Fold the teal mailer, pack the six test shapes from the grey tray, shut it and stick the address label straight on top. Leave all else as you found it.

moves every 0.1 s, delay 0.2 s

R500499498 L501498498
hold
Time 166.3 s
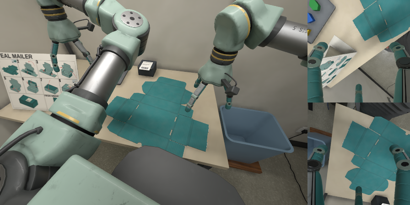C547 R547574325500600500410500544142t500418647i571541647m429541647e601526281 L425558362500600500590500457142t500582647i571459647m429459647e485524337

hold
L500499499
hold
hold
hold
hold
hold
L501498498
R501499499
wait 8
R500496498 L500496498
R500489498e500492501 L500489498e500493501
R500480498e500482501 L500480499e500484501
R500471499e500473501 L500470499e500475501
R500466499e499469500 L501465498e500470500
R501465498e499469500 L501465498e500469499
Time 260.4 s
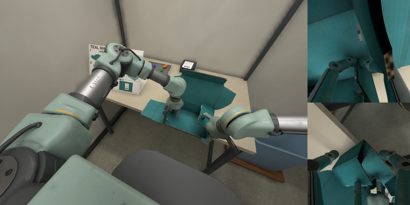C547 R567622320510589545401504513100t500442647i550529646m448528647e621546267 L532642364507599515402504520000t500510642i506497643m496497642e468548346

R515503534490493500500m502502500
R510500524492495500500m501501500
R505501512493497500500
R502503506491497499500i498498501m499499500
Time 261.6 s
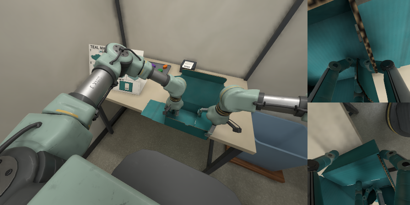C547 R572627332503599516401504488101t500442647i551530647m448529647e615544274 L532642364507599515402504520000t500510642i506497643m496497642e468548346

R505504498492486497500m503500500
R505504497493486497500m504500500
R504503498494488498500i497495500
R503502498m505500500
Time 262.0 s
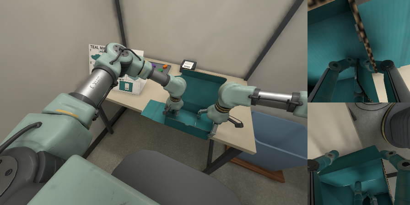C547 R574629331503600506404504474102t500442647i550531647m447529647e613545276 L532642364507599515402504520000t500510642i506497643m496497642e468548346

Ri497495500m505500500
Rm506500500
Ri499499500
Ri501502500m506499500
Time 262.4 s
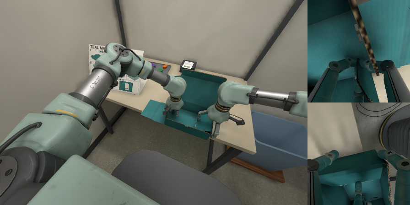C547 R575630330504600502406504466099t500442647i549526647m448530646e612546276 L532642364507599515402504520000t500510642i506497643m496497642e468548346

R501500500500498500500t500503500i498501500m507497500
R503499504502492499500i494499500m505497501
R505499508503486499500t500508500i487494499m512493500
R507499512505481498500t500514499i481490498m519488499
R508499514505479498500t500513498i483491497m519488498
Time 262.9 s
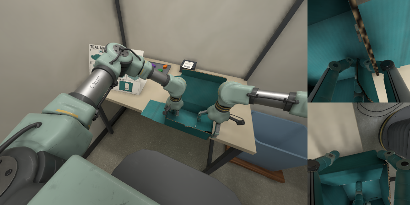C547 R575630331504600503408505462094t500445647i545525647m451530646e613547276 L532642364507599515402504520000t500510642i506497643m496497642e468548346

R506500512506484497500t500498500i507505501m499499500
R504500510507491496500t500495501i511507502m496501501
R501501509508497496500m493502501
R499501508508500496500t500502500i501501500m499499501e498501502
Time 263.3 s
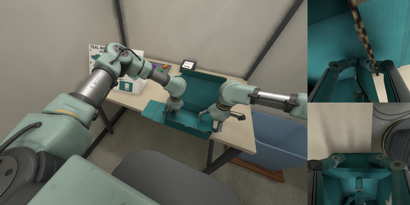C547 R577629335505599510418510444072t500454646i535521646m461524646e614549275 L532642364507599515402504520000t500510642i506497643m496497642e468548346

R499502508508500496500m501498501e497501503
R499502507508500496500t500504500i497498500m499500500
R501506506508500496500i496497500m504498500
R502509505507501497500t500505499i493496499m508495499
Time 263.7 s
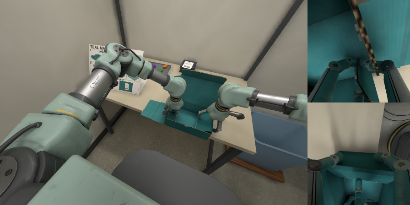C547 R577630338509598519419518444079t500454646i540524647m457525647e613549275 L532642364507599515402504520000t500510642i506497643m496497642e468548346

R504511505507501497500m508495499
R505511505507500497500
R505510505508500496500t500501500
R504509504508500496500
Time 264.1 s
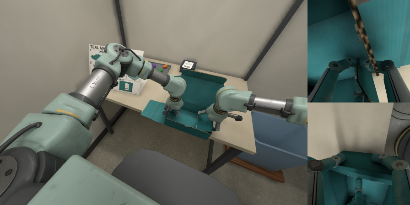C547 R578633341512596527420525446068t500458646i535520646m461523646e614552275 L532642364507599515402504520000t500510642i506497643m496497642e468548346

R504508504507500496500t500506500i494497499m507495499
R504507504507500497500
R504506504506500497500t500505500i495497500m507496500
R504506503506500497500t500505500i495497500m507496500
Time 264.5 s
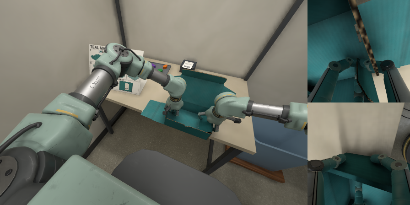C547 R580636342516592535421533448061t500462646i531518645m465521646e615555274 L532642364507599515402504520000t500510642i506497643m496497642e468548346

R504506503506500497500t500504500m507496500
R504506502506500497500t500505499i495497499m506495499
R504505503506500498500t500504499i495498499m506496499
R504504502505500498500t500505499i495497499m507495498
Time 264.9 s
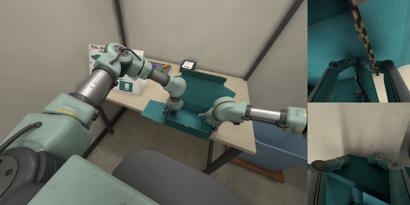C547 R581638344519589541422539450049t500468646i526515645m470518646e615558273 L532642364507599515402504520000t500510642i506497643m496497642e468548346

R504503502505501498500t500505500i494497499m507495499 L498506498
R503501501504501498500t500505499i494497498m508494498 L498505498
R503500501504500498500t500506499i493496498m509494498 L498504498
R503499501503500498500t500506499i493496498m509494497 L499503498
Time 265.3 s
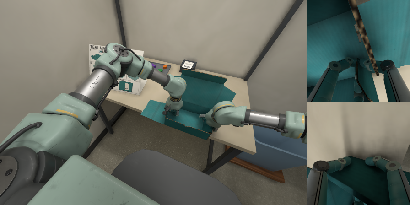C547 R582639345521586546423544453037t500474645i521512644m475515645e616560272 L532642364507599515402504520000t500510642i506497643m496497642e468548346

Rt500506499i492496498m509494497 L499502498
R502499500502500499500t500506498i492496497m510493496
R501498499502500499500t500507498i492496497m510493496
R500498499t500507498i491496497m510493496
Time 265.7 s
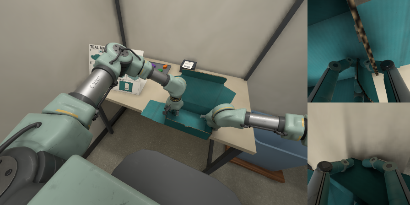C547 R583639345523584548424546455022t500481643i514508643m482512644e616561272 L532642363507599515402504520000t500510642i506497643m496497642e468547346

R500498499502500499500t500504499i494498498m507495497 L498502498
Rt500504499i493497497m509494496
R499498500502500502500t500505498i492497496m509494495
R499496500502500504500t500508498i489495495m513492494 L499502498
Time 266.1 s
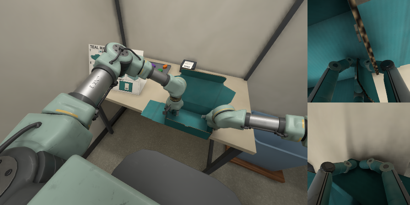C547 R584639345523583550425548455010t500487642i510504641m487508643e616561271 L532642363507599515402504520000t500510642i506497643m496497642e468547346

R500495499502500505500t500508497i489497495m513492493
R500494499502500505500
R499496499502500504500t500508497i489499496m514490492
R499497499m515490491
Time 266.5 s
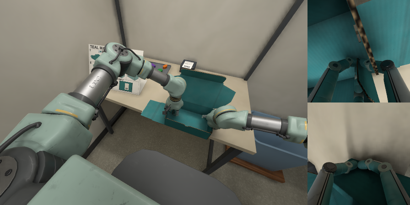C547 R584638345520583552423546456006t500489642i508501641m488508643e618561269 L532642363507599515402504520000t500510642i506497643m496497642e468547346

Ri488499495m515489491
Rt500510495i486498493m517488489
Rt500512494i484497491m520486486
Rt500513492i481496488m522485483
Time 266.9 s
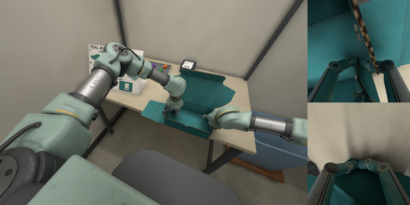C547 R584638345518583553421545457005t500491643i507501642m488508644e619562268 L532642363507599515402504520000t500510642i506497643m496497642e468547346

Rt500514491i480496487m523484482
Rt500515491i479496487m524483481
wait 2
R499502499501500498500t500511494i482499491m520485486
R498505499503500496500t500509495i484501492m518486488
R498509499504500494500t500508496i485502494m517487489
R498509499504500494500t500508496i486503494m516488490
R498510499504500493500t500507496i487504495m515489490
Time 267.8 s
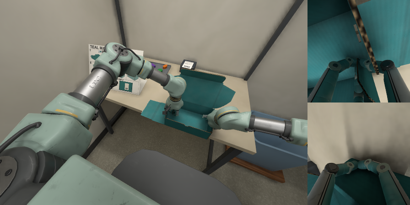C547 R584639345520582554423547458004t500491643i507501642m488508644e618563268 L532642363507599515402504520000t500510642i506497643m496497642e468547346

R498512499504500494500i488505496m514489491
R498512499503500495500t500506496
R499512499i491498495m513492493
hold
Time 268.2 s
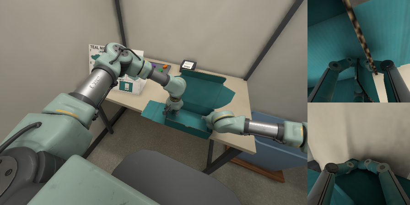C547 R584640346526578557426554461005t500490644i507501642m487507644e617566270 L532642364507599515402504520000t500510642i506497643m496497642e468548347

Rt500508497i491499496m513493494
Rt500508497
Ri492500497
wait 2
R500516498503499499500
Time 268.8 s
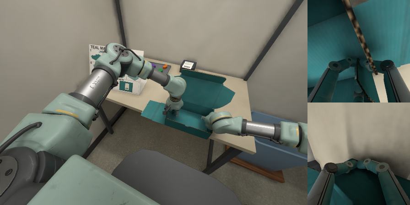C547 R584640346527577557426555461005t500489644i507499641m488506644e617566271 L532642364507599515402504520000t500510642i506497643m496497642e469548347

R500520498504499498500
R500521498
hold
hold
hold
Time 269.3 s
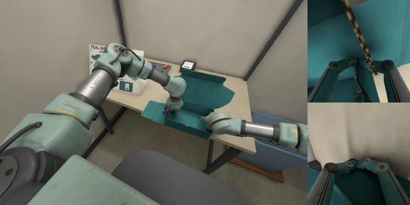C547 R584641346528576558426556462005t500488644i507498641m488506644e617567272 L532642364507599515402504520000t500510642i506497643m496497642e469548347

R501520498
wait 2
R501523498
R501525498
R501526498
hold
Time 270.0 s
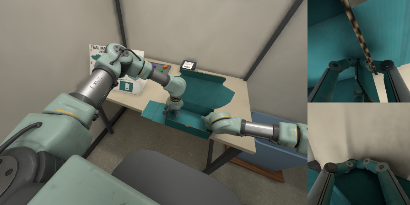C547 R584641347528577558426556462006t500488645i507498641m488505644e617567272 L532642364507599515402504520000t500511642i506497643m496497642e469548347

hold
hold
R501525499503499495500t500515492i485498491m519492489
R500525499502499493500t500518490i481496488m523490485
R500525499502499491500t500519489i481495487m524489484
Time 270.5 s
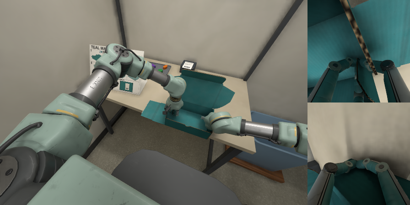C547 R584641347527577557426555461006t500488645i507497641m487504644e617567272 L533642364507599515402504520000t500511642i506497643m496497642e469548348

R499524499501499490500
R498524500501500489500e484517511
R498524500501500489500 L500502500499501500500
R498524500501501491500
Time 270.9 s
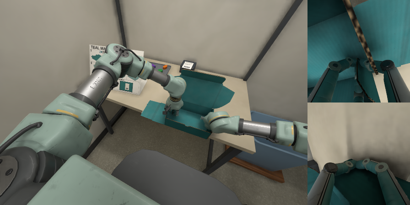C547 R584641347530577556430558458005t500488644i506497641m487504643e615566274 L532642365507599515402504520000t500511642i506497643m496497642e469548348

hold
hold
hold
R499518500502504499500
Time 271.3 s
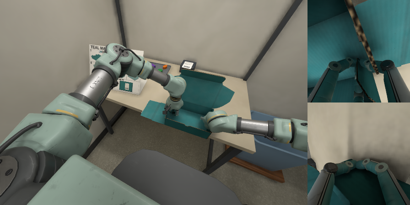C547 R584641347532577555433560455005t500488644i506497640m487503643e614565275 L532642365507599515402504520000t500511642i506497643m496497642e469548348

R500511499502504503500
R501504499501504507500
R501498499501503508500
R501497500500502507500 L499502500
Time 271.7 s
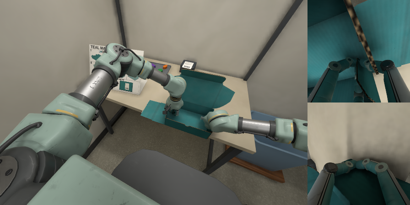C547 R584641346529578555430556457005t500488644i506497640m487503643e615565273 L532642364507599515402504520000t500510642i506497643m496497642e469548347

hold
R500498499
hold
hold
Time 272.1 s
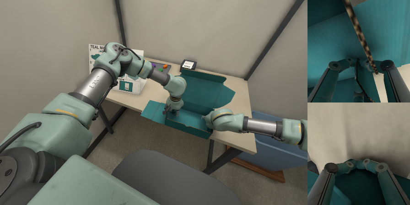C547 R583640345525580554425552458004t500489644i506498641m487506644e616564271 L532642363507599514402504520000t500510642i506497643m496497642e468547346

Ri481494486m525487483
R500499498
R501499497
R501500496
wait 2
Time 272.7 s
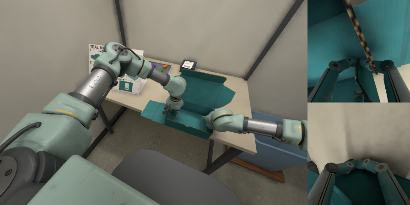C547 R584640345526580554425552458004t500489644i506498641m487506644e617564270 L532642363507599514402504520000t500510642i506497643m496497642e468547346

hold
R500503499501499498500t500515492i483495489m523488485
R500506499501499495500t500512494i486497492m520489488
R499510499502498493500t500510495i488498494m517491490
R499513499502498492500t500509495i490499494m516492491
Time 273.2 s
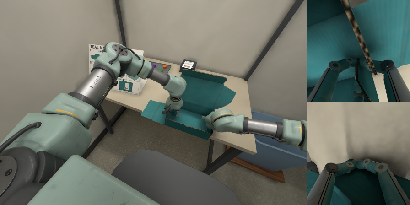C547 R584640345527579555426554459004t500489645i506498641m487505644e616564271 L532642363507599514402504520000t500510642i506497643m496497642e468547346

R499516499502498492500i491500496m514494493
R499518499502499493500i492501497m513495494
R499519499502499495500t500508496i493501497
Rm513496495
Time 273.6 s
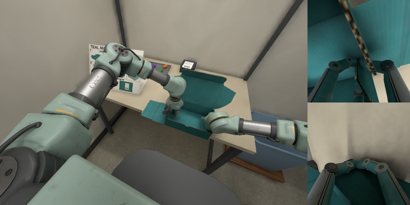C547 R584641346532577556431559458005t500488645i506498641m487505644e615565273 L532642364507599515402504520000t500511642i506497643m496497642e468548347

R499519499503500497500m512496495
R499518499t500508496i494502498
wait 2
R499513499501501498500i493501497 Lt500488493i481511485m517510487
R500508499499501499500t500509496i492501497m514495494 Lt500490495i483509488m514509490
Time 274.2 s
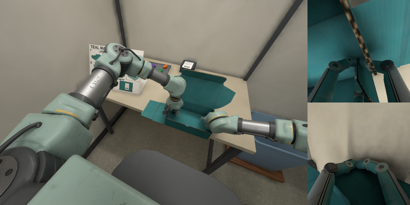C547 R584641346532577555432559457006t500488645i506498641m486504644e615565274 L532642364507599515402504520000t500511642i506497643m496497642e469548347

R500502500498501501500 L500501500t500491496i485508490m512508491
R500497500497501501500 L500500500t500493497i486507491m511507493
R500497500498501501500 L499499500i487507492m510506494
L499498500t500494497i488507492
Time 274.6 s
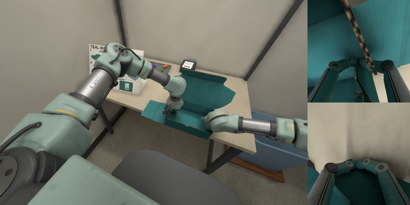C547 R584640345531579552431556455006t500488645i506498642m486504644e615564273 L532642364507599514402504520000t500511643i506497643m496497642e468547346

R499498500500500500500 Li488506492m509506494
Lt500493497
hold
R499499499 Lt500493497
Li488506493
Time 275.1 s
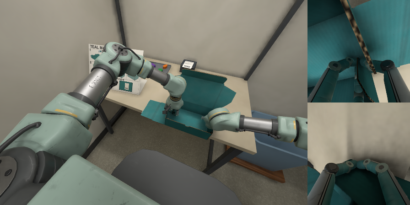C547 R584640344531580551430555455005t500489645i506499642m486506645e614563273 L532641363507599514402504521000t500512643i507497644m496497642e468547346

hold
hold
Lm509506494
hold
R498499500 L499499499
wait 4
R499499499500500501500t500507496i493500497m513495494 L499499498t500494498i490506494m508505496
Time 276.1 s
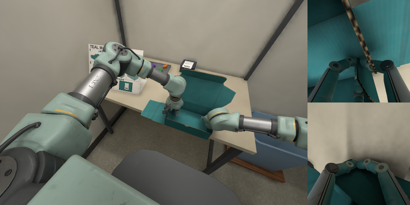C547 R583640345531580551430556455005t500489645i506499642m486505645e614563273 L532641363507599514402504521000t500512643i506497644m495497643e467547346

R500499499501500501500t500506496i494501497m512496494 Lt500495498i491505494m507504496
R500499499501500502500t500506497i495501498m511496495 L499498499i491505495m506504496
R500499499501500502500t500505497 Lt500496498i492504495m506504496
R500499499501500502500i495502498 L500497499
Ri496502498m510496496 L500496500m506504497
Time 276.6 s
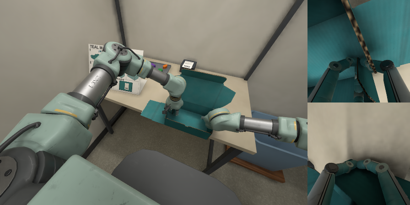C547 R583640344529580552429555456006t500489645i506499642m486506645e615563272 L532641363507599514402504521001t500512644i507497645m495497643e467547346

L500496500
Ri496502499m510497496 L500497500
Li492504496
L500498499
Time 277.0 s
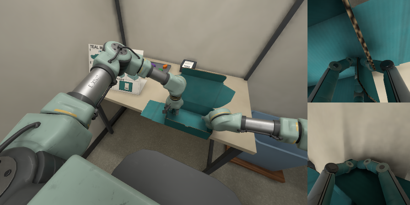C547 R583640345528580553428554456006t500489645i507500642m486506645e615564272 L532640363507599514402504521001t500512644i507497645m495497644e467546346

hold
hold
R500503498501500498500
R499506498503499497500t500507496i493500497m512495494
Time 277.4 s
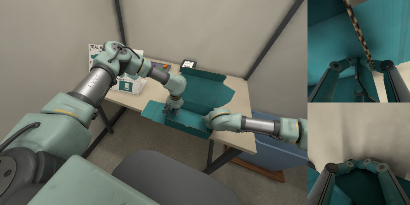C547 R583640345528580553428554456006t500489645i507500642m486506645e615564272 L532640363507599514402504521001t500512644i507497645m495497644e467546346

R499510498504499496500m513494494
R499513498504499496500i493500497
R499517498504500496500
R499520498504499496500
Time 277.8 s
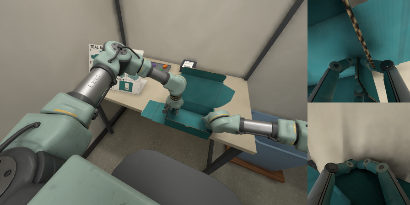C547 R584640345531578555430558458006t500488645i506499642m486505644e615565272 L532640364507599514402504521001t500512644i507497645m495497644e468546346

hold
hold
R500520498504500497500
hold
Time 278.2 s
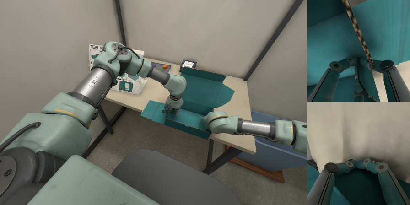C547 R584641346531577555431559457006t500488645i506498641m486505644e615566273 L532640364507599514402504521001t500512644i506497645m495497644e468547347

hold
hold
R501514498503500500500t500514493i486497492m520491489 Lt500490495i485508490m513507491
R501508497502500503500t500518489i481494487m525489484 Lt500483490i477513481m521512483
R501502498500500506500t500519489m525489483 Lt500482490i476513480m522512482
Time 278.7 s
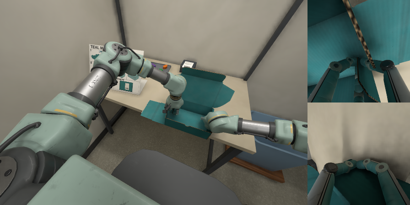C547 R584641346531577555431558457006t500488645i506498641m486505644e615566274 L532640364507599514402504521001t500512644i506497645m495497644e468547347

R501496498500500507500i483494488m525489484e507494494 Lt500487493i481510486m517509487
R501495498t500512493i490498493m518493490 Lt500496498i494504496m506503497
R500495498501499503500t500498499i505506502m503501498 Lt500501500i501500500m499500500
R499496498t500488502i515512505m493507502 Lt500503500i502499500m498499500
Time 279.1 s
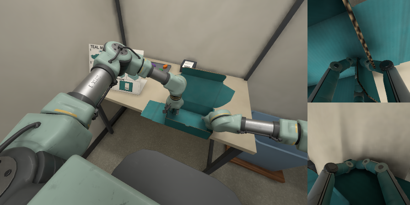C547 R583641345526581553427552457005t500489645i506498641m487505644e616563271 L532640363507599514402504521000t500511644i506497645m496498643e468546346

Rt500486502i517514505m491508502 Lt500504500i503498500m497498500
Rt500487502i515514504m491508502 Lt500504500i503498500m496498500
Rt500495501i506506502m495503501 L499499499t500509502i510494501m489494502
Ri502503501m499500500 Lt500509502m489494502
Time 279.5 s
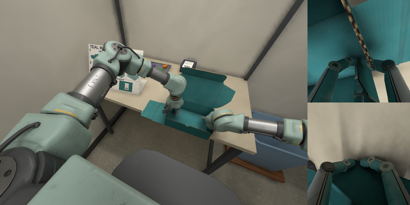C547 R583640344525581554426552456029t500477646i519509646m481511646e617563270 L532640363507599514402504521007t500515644i509495645m493496644e467546346

Rt500502500 Li508495501m491495502
Lt500504501
R499497498t500496500i506505501m496502500 L499495499t500506501i506496501m494496501
R498481494t500493500i509507501m494503500 L499477498t500514501i512493501m487493501
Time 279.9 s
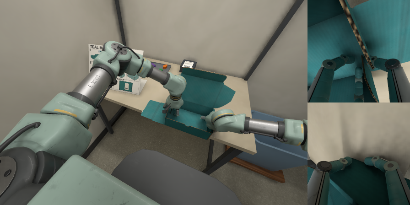C547 R583640344524580554426552456034t500474647i521511646m478513646e617563270 L532640363507599514402504521028t500525646i518490646m482490646e467546346

R497463489t500494500i510508501m495503500 L499457496500501500500t500514500i513492500m487492500
R496447485 L499449495501505501500t500508500m490494500
R492444484499500501500i501500500 L498453495501511502500t500501500m495497500
R481456490495500503500i498498500 L497465495502517503500t500499500
